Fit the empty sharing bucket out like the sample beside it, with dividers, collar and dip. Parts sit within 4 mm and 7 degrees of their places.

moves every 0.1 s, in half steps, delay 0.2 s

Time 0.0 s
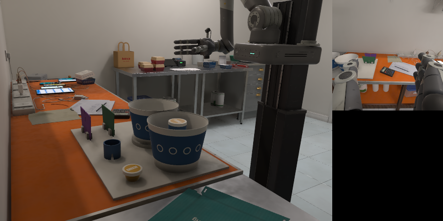C515 R526514615411507455455498589152t500408676i530590678m500590678r470590678e582411634

hold
B505500500
B518500500
B534500500
B545500500
B547500500
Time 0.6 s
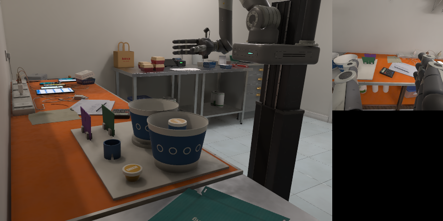C515 R519514613411507455455498589152t500408676i530590678m500590678r470590678e574411632

B540500500
B525500500
hold
hold
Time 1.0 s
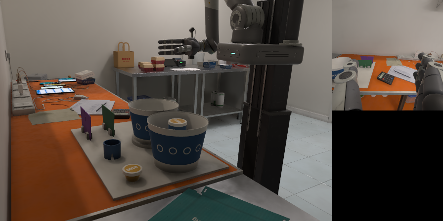C515 R501514608411507455455498589152t500408676i530590678m500590678r470590678e558411627

hold
hold
hold
hold
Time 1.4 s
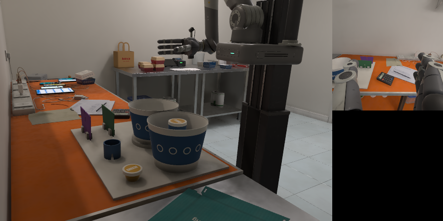C515 R502514608411507455455498589152t500408676i530590678m500590678r470590678e558411627

hold
R491504489504496499500t500505500i500494500m500494500r500494500
R479508475506490499500t500512500i500488500m500488500r500488500
R469512460510486497500i500489500m500489500r500489500
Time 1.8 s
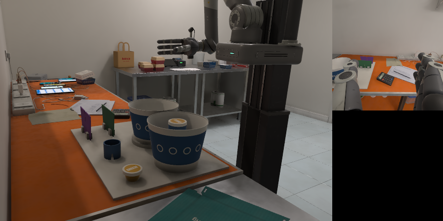C515 R502515607412508454454497589152t500409676i530588678m500588678r470588678e557411627

R462518449515482496500t500509499i500490499m500490499r500490499
R452522435517478494500t500508499i500489499m500489499r500489499
R443524428519474492500t500507500i500489500m500489500r500489500
R442524424521472493500t500507500i500488500m500488500r500488500
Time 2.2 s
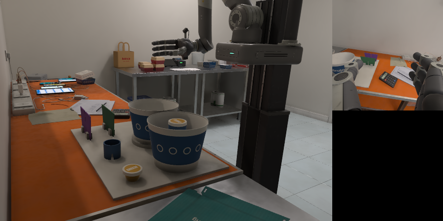C515 R493518596419515443442490581127t500422676i530573678m500573678r470573678e548410621

R442524422523472495500t500507500i500488500m500488500r500488500
R442524422523472495500t500508500i500488500m500488500r500488500
R442526422523472493500t500509499i500488500m500488500r500488500
R440526421523474493500t500509499i500488500m500488500r500488500
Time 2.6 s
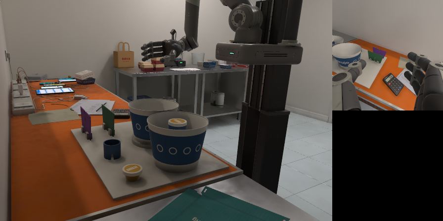C515 R481524578434528430425481563104t500430676i530558678m500558678r470558678e537408608

R440524421521474493500t500510500i500488500m500488500r500488500
R442522422521472493500t500511500i500488500m500488500r500488500
R442524422523472495500t500511500i500488500m500488500r500488500
R440524421523474495500t500511500i500488500m500488500r500488500
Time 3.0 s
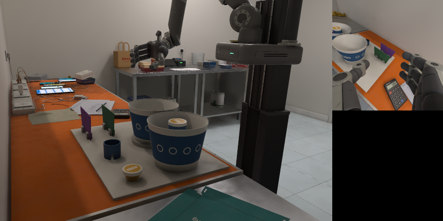C515 R468530560452543423412477542079t500441676i530543678m500543678r470543678e528408593

R440524421523474495500t500512500i500488500m500488500r500488500
R440526421523472495500t500512500i500488500m500488500r500488500
R440526419521472495500t500512500i500495500m500495500r500495500
R440524419523474495500t500512500i500495500m500495500r500495500
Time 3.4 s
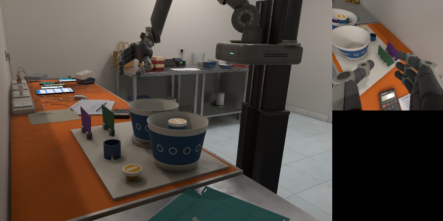C515 R455537543471557423405475518051t500454676i530529678m500529678r470529678e520410580

R440524419523474495500t500512500
R440524419523474495500t500512500
R440526419521474495500t500503499i500497499m500497499r500497499
R440526419521472495500t500509497i500494498m500494498r500494498e462556420
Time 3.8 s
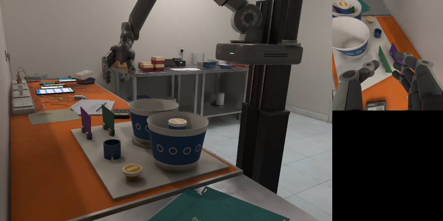C515 R442543525490570430403479493033t500468676i530524678m500524678r470524678e511417565

R442528420523472495500t500502500i500499500m500499500r500499500
R444530420521474497500t500508499i500498500m500498500r500498500
R447530426519476496500t500500501i500503501m500503501r500503501
R454532439517478496500t500500501
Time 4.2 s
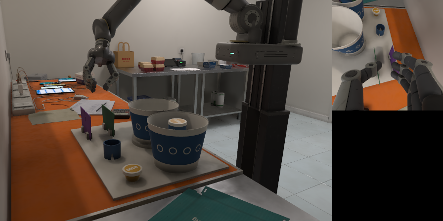C515 R430549507507581442406486469025t500473675i530521677m500521677r470521677e503433548

R460534448514482498500
R474532466508490501500
R488526484
R496514497
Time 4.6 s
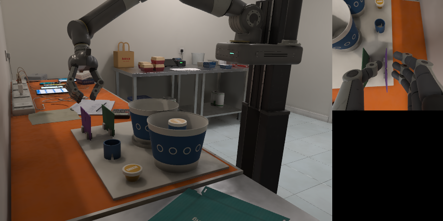C515 R422557496517586453411493455027t500473676i530523678m500523678r470523678e497451539

R498504500
hold
hold
R504512499
